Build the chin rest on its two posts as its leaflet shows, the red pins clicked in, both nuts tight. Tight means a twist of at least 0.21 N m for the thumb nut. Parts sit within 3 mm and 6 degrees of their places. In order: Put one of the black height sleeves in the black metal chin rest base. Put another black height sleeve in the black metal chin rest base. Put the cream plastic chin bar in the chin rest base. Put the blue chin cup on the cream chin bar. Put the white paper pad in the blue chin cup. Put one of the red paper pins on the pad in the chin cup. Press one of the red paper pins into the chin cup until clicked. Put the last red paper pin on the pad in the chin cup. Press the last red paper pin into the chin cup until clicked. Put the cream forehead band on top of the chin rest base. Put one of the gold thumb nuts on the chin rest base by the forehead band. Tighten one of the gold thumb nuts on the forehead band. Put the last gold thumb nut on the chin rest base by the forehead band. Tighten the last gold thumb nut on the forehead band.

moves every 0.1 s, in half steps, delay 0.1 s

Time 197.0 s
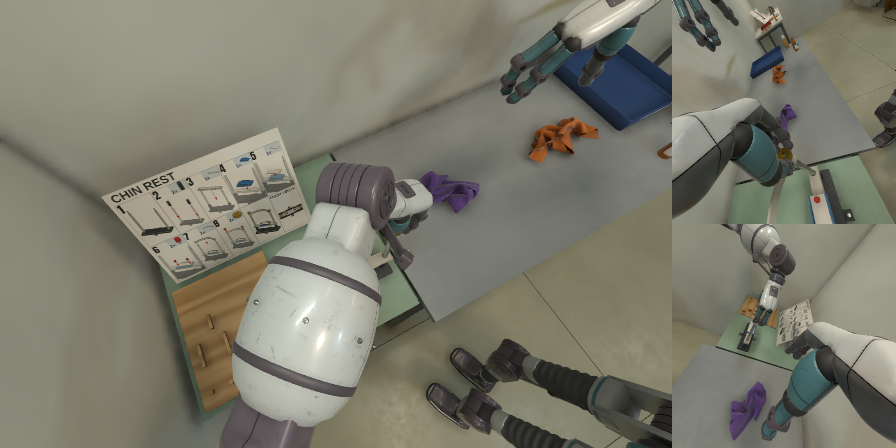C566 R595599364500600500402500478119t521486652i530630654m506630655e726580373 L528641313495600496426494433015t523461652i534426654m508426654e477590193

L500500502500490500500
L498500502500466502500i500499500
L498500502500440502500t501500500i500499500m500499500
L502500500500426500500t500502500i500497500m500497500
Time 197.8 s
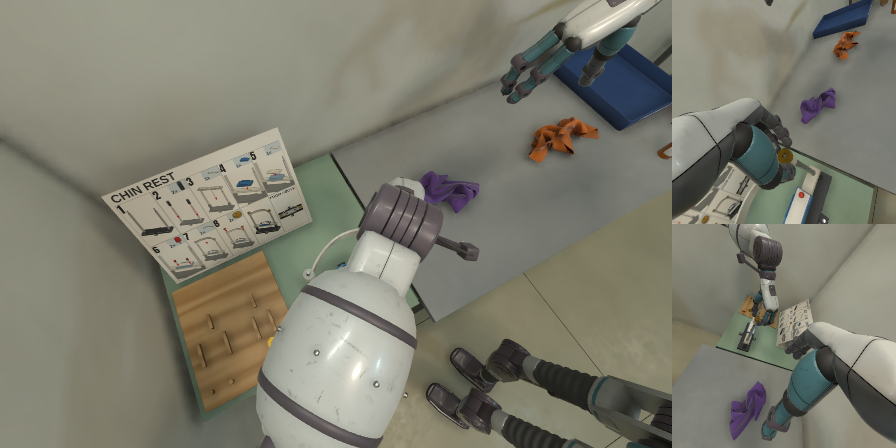C566 R595599364500600500402500478119t521486652i530630654m506630655e726580373 L528641313499600494494494400034t522470653i535415654m508417654e479599188

L500498500500412502500t499499500
L502498502500428504500t500496500i500502500m501502500
L504502500500462504500t500496500i500504500m500504500
L502502500i500504500
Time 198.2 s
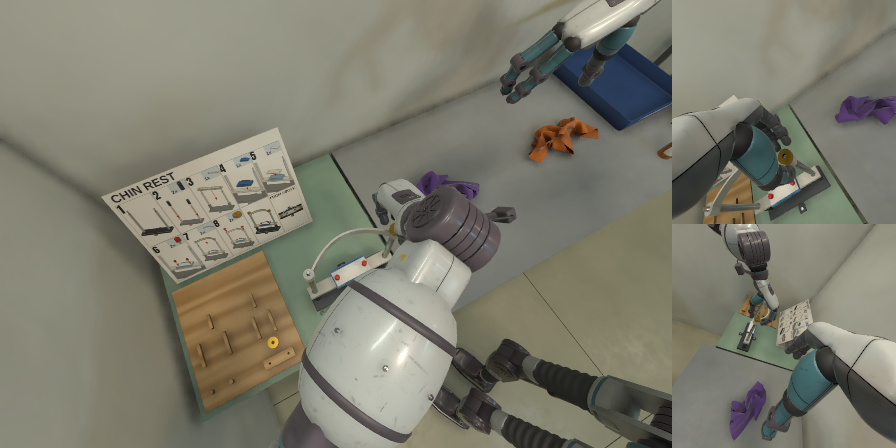C566 R595599364500600500402500478119t521486652i530630654m506630655e726580373 L528641314502600496548495413032t522469653i534415654m509416654e480603196

Lt500497500i500504500m500504500
Li500504500m500504500
Lt500497500i500504500m500504500
Lt499502500i500505500m500504500
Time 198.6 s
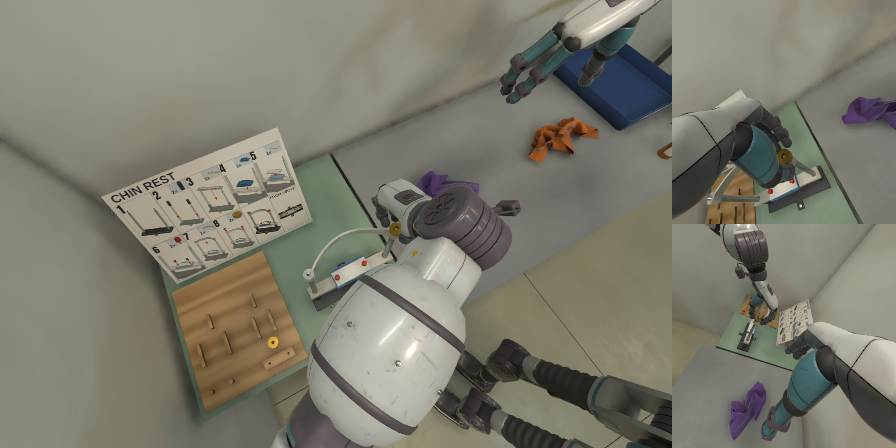C566 R594599364500600500402500478119t521486652i530630654m506630655e726580373 L528641313501600495550495413024t522466653i534421654m509422654e480603196

L500500500i500505500m500504500
Li500505500m500499500
Li499500500m501500500
Lt501490498i499504498m500504498
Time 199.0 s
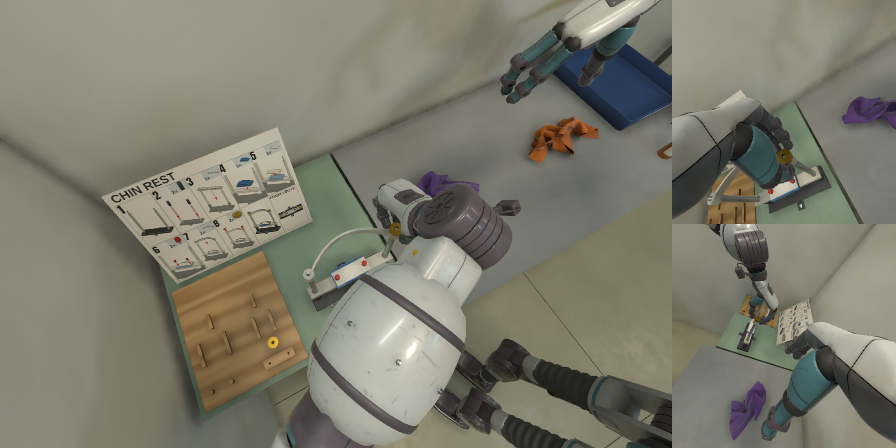C566 R595599364500600500402500478119t521486652i530630654m506630655e726580373 L528641314501600495549495413023t521468653i534425655m509423654e480603196

Lt502478494i498509496m499510496
Lt503474493i498512496m499512495
Lt502482495i498509497m499509496
Lt502479494i498511497m499511496
Lt502477493i498512496m499512495
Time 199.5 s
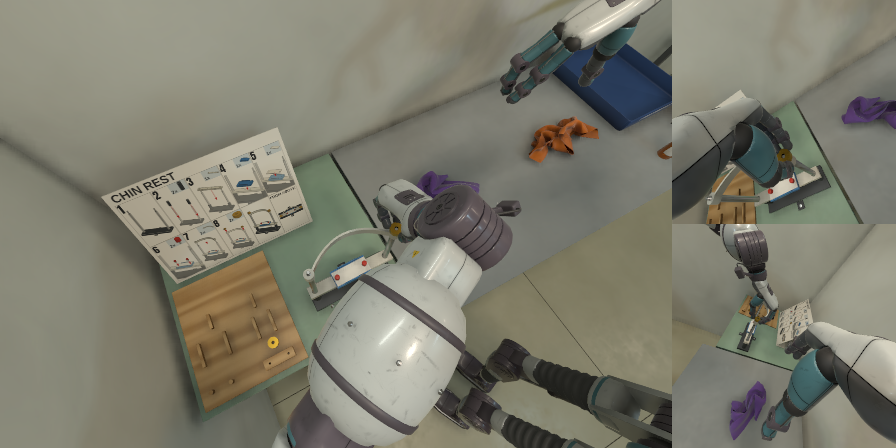C566 R595599364500600500402500478119t521486652i530630654m506630655e726580373 L529641313501600495549495413017t521463652i534426654m509424654e480603196

Lt503474491i498514495m499514494
Li498513495
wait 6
L500500498498538498500
L500500498498576498500
L498500498500586498500e494476454
